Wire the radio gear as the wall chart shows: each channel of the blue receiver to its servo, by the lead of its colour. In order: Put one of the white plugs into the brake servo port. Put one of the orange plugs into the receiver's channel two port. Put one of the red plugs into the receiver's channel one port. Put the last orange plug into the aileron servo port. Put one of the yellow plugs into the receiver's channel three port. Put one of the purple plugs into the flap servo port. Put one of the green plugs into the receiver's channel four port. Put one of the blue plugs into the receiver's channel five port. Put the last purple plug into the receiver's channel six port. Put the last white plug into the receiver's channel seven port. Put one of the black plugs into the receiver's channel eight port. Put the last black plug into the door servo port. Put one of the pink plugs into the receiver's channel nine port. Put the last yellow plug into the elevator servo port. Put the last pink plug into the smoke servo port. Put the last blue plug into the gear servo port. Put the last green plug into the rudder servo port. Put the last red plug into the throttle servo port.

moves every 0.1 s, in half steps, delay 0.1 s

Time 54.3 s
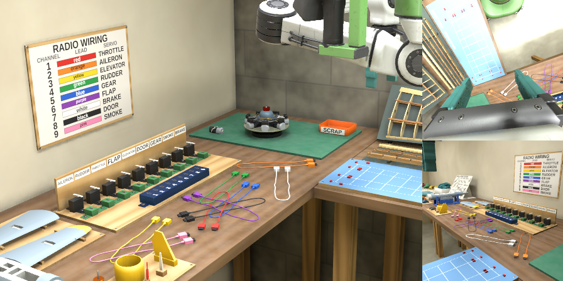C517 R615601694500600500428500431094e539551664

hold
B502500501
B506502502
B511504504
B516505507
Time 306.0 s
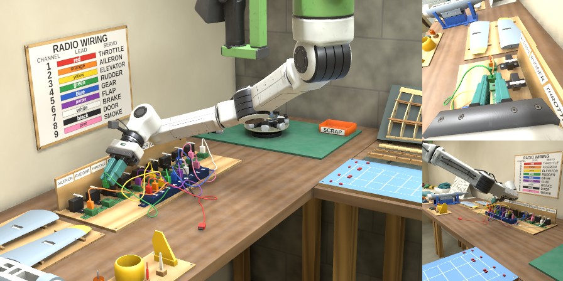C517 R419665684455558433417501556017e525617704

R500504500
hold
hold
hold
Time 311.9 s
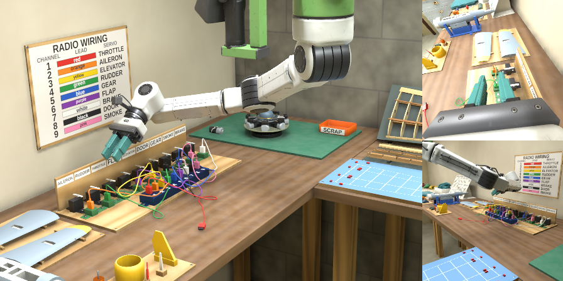C517 R422647688454558433418500557028e530610711

Re501492504
Re502474513
Re502460520
Re500456521
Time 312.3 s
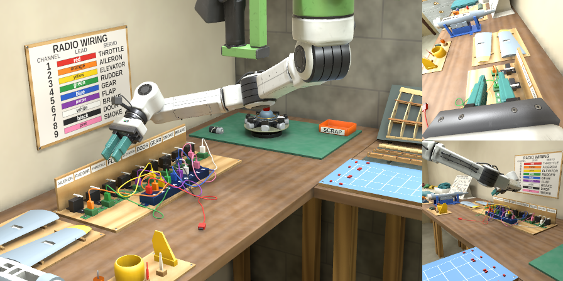C517 R422647688454558433418500557028e530608712

Re496454520
Re499454516
Re498454514
Re492452512
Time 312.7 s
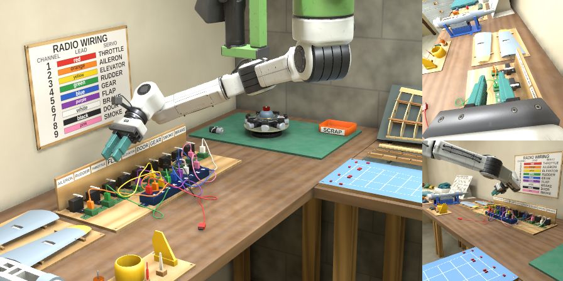C517 R422647688454558433418500557028e530598716

Re491452510
Re489454507
Re490454505
Re489454503
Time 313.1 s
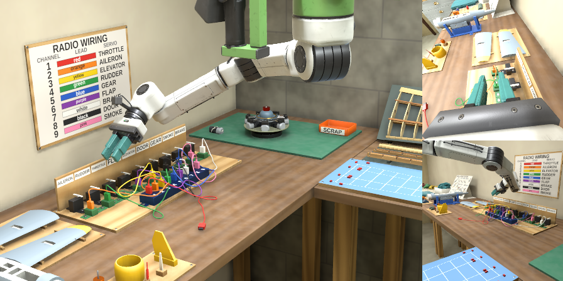C517 R422647688454558433418500557028e528588718

Re489468501
hold
hold
hold
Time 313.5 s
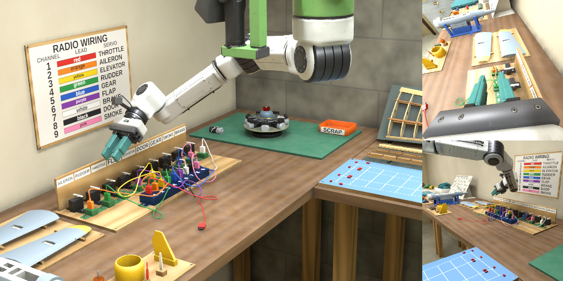C517 R422647688454558433418500557028e526581718

R510500495503508499500
R520502489506516495500
R535504482511530491500
R544506474515542486500
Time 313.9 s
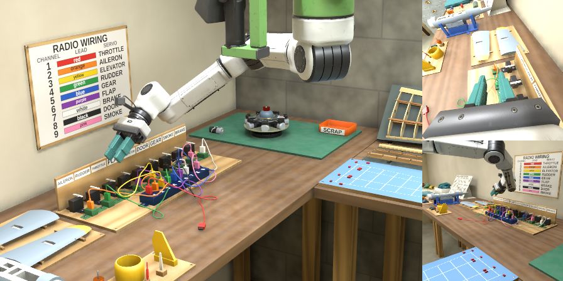C517 R425648686450561439423501564028e530579720

R556506469517554480500
R561506466518562476500
R561506466515566471500
R556506469511568470500e420362435
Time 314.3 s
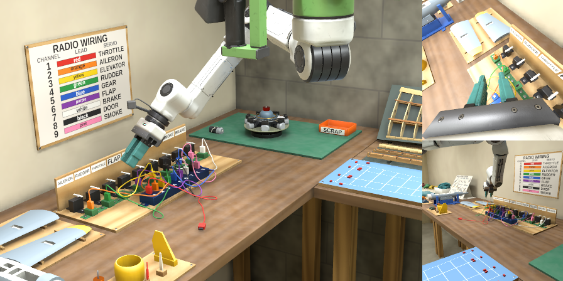C517 R439650678442578475462501592028e531549719

R550506474509566469500e423398432
R551508476506566468500e433430438
R549508476502566467500e443458447
R549508476498568466500e460482467
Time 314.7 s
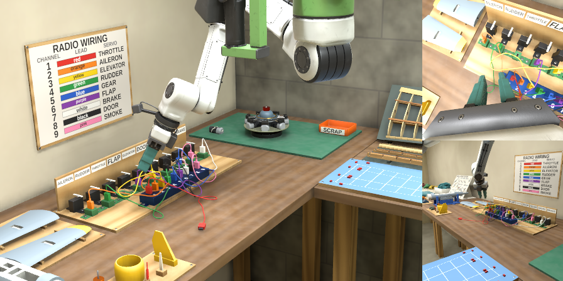C517 R448651674453588501505501600028e520535709

R548508473492568466500e476510488
R549508469487568469500e491534510
R549508469484568470500e507560531
R547508469481568473500e523584547
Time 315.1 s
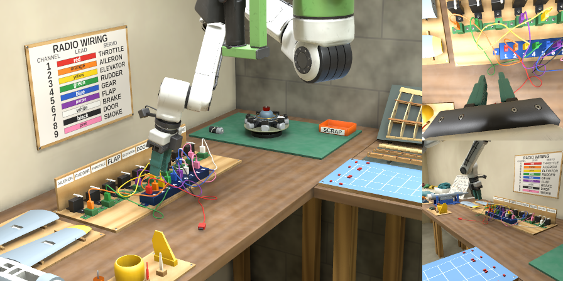C517 R459652668480597512553501585028e515536706

R547508469476568476500e534580546
R549508471473566479500e536556534
R549512471472566483500e537540528
R551516470471568487500e547538529
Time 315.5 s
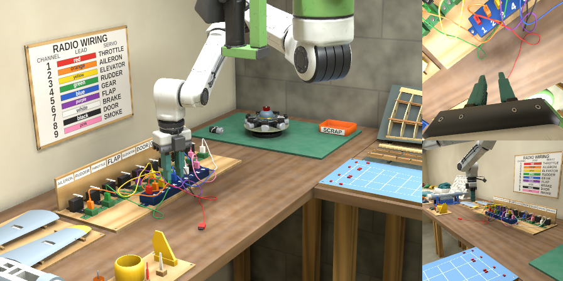C517 R470654662500600499588501548028e522551715

R554524468469566491500e563550534
R556532469468564494500e581562537
R548538473471556497500
R541540477479544502500
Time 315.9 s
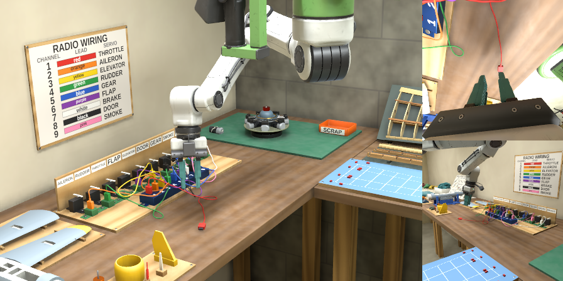C517 R482660656500597476600500500028e535562722

R531534482485530502500
R523524488491518501500
R511514493
R503504497
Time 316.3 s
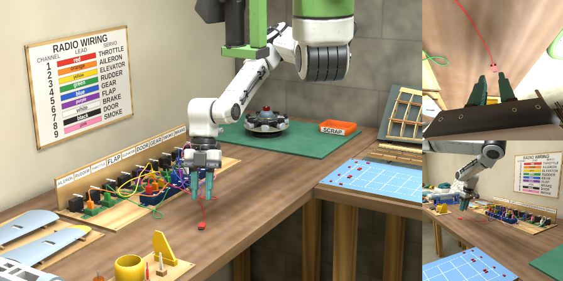C517 R488667652493594467598500480028e548575725

R500500500500500500500
hold
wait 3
R500512494491498501500
R498528485480496504500
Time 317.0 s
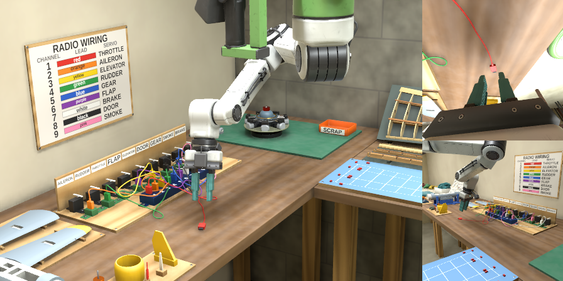C517 R488667652493594466598500480028e549576725

R498544479471494506500
R499552477467492506500
R499550483475494505500
R498538493487498502500
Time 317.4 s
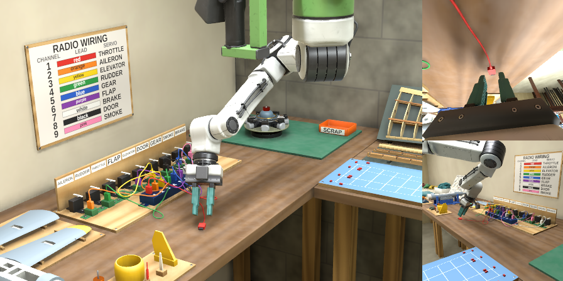C517 R488677648492584447599500485028e552585725

R501524498
R500512500
R500504500500500500500
hold
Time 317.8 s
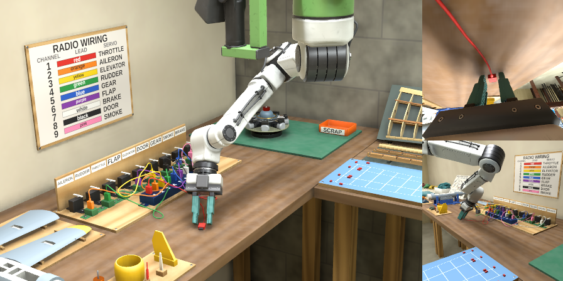C517 R487682647492582444599500485028e552589724

hold
R500498500500500500472
hold
hold
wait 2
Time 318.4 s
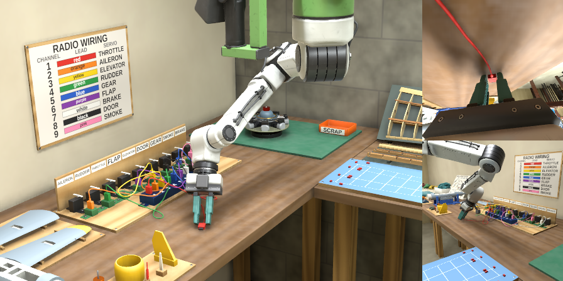C517 R487682647492582443599500485018e552590724

hold
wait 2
R500490500e496490501
R500478500e497480503
R497460503502500501500e500468506
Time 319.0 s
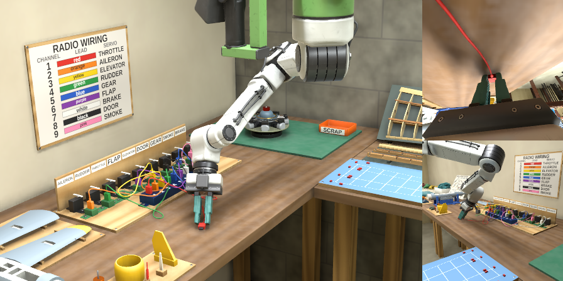C517 R487681647492582443599500485017e552589724

R491442508506504500500e500452508
R483420514513508498500e494438506
R475406520518512495500e486424504
R463408531528518492500
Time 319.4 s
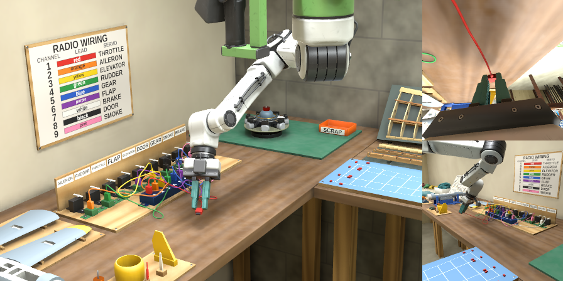C517 R485669649490585448598500482017e551579726

R452418540537522488500
R443434547546526485500e414406473
R437448554552528481500e393406459
R427464559555526477500e376420441
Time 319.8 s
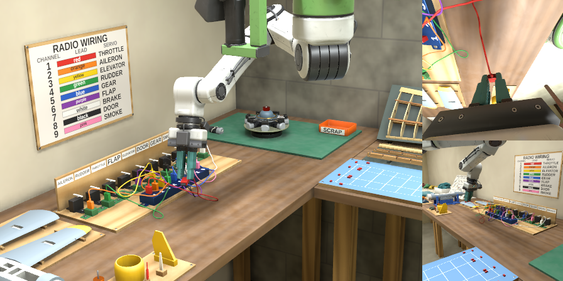C517 R474650659493598480593499464017e534554721

R421478566558524474500e364442425
R418492569557518472500e363472414
R413500571554514468500e371500410
R412508575552510468500e377524403
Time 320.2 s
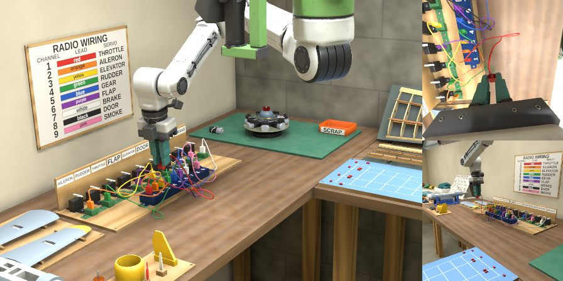C517 R459646671509598516587500450017e513546709

R412516575551506470500e386548400
R420526568547504471500e401570400
R433534561542502473500
R447544550539500476500
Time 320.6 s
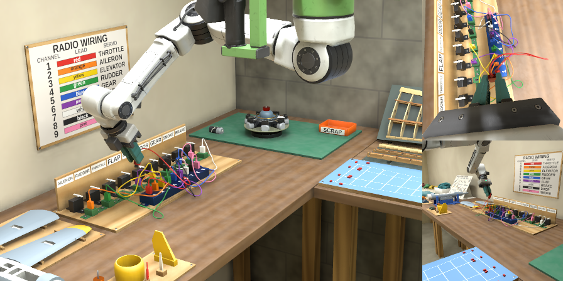C517 R440649686533582547583499444017e489556688

R458556539534500479500
R471560527526498483500e468618421
R486558517519498487500e486606437
R496546511511498491500
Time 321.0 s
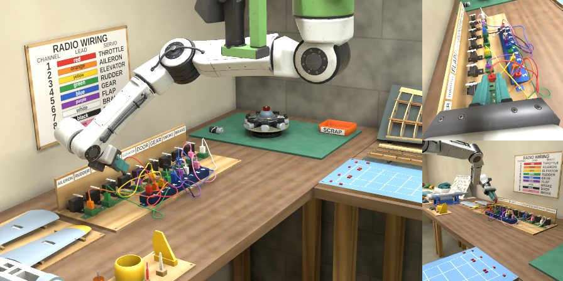C517 R430659694545562564582500443017e477579669

R500532506506498495500
R501518504
hold
hold
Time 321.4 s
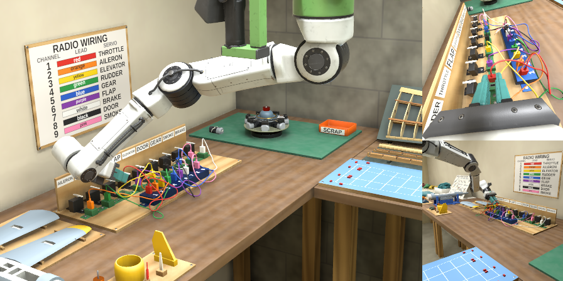C517 R429666696547557568583500444017e477590662

hold
R502500501
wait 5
R501500498
hold
R500500500
hold
hold
R494510500497500495500
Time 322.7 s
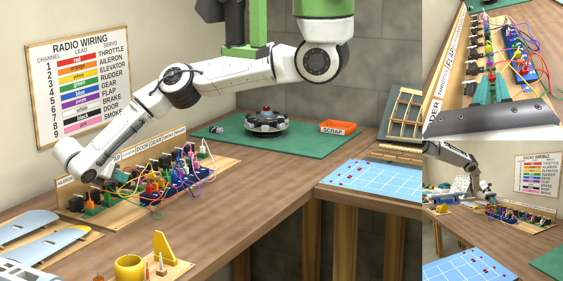C517 R429666696547557568583500444017e477590662

R492520504493500489500
R497520503495500490500
R499510502497500495500
R500504500
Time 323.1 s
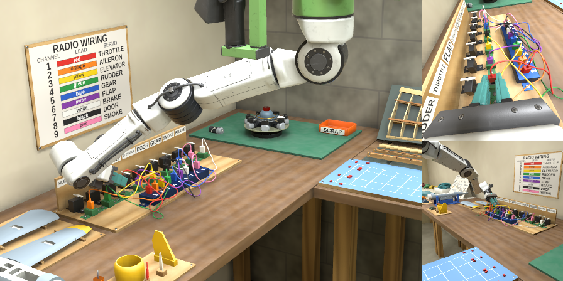C517 R429670696550557565582492443017e478602649

hold
hold
hold
R502498501500502500500e502514480
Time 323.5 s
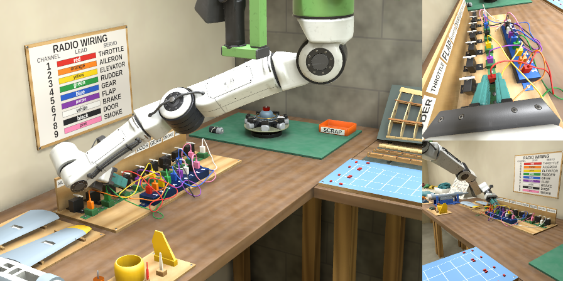C517 R429670696550557565582492444017e478603648

Re503516478
R501498498
hold
hold
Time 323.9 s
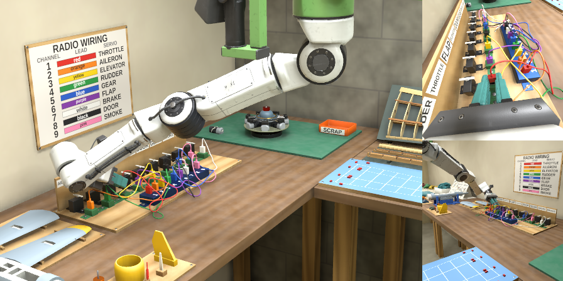C517 R429670696551557565582492443017e478605645

R498496499501500503500e493468536
R503492499
R506486500503500505500
R505484497506498508500
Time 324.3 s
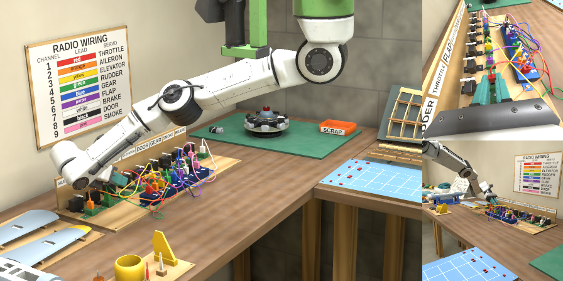C517 R429669696550557566582494443017e477599652

R503484497504498508500e504466547
R503488497502500507500e506484535
hold
hold
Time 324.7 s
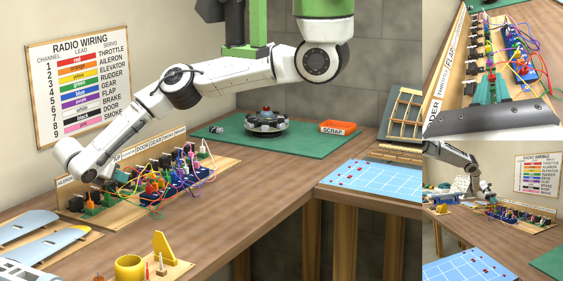C517 R430666696546557568583500444017e477591663

hold
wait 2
R500498500
Re500500508
Re500502515
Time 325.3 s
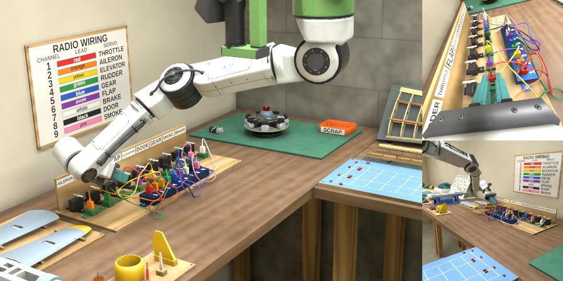C517 R429666696546557568583500444017e478591663

Re499502516
R500496500e499502516
Re501506517
Re502508515
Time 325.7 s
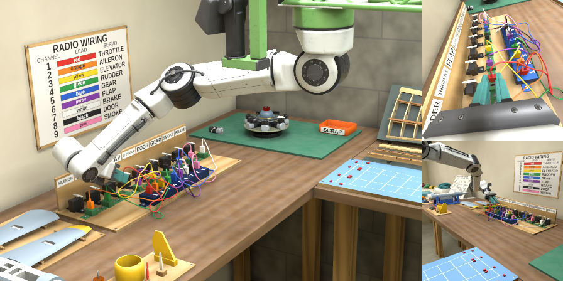C517 R429666696546557568583500444017e478592667

Re502506513
Re501506511
R502500501
R500500500e499504502
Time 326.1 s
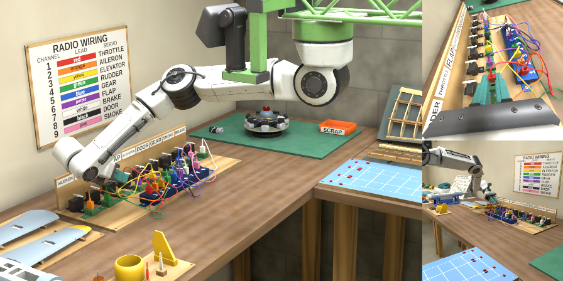C517 R430666696546557568583500444017e478593670

hold
hold
hold
hold
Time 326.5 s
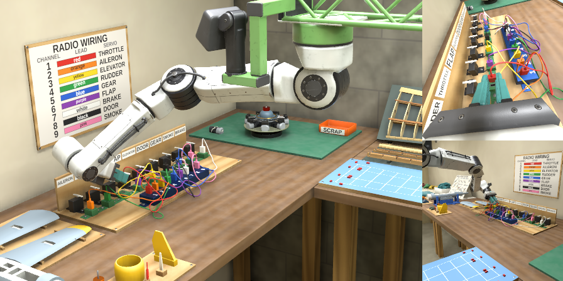C517 R429666696546557568582500443017e478593670

hold
R497510501495500494500
R494522505493500489500
R494526505491498487500
R495522503493498489500
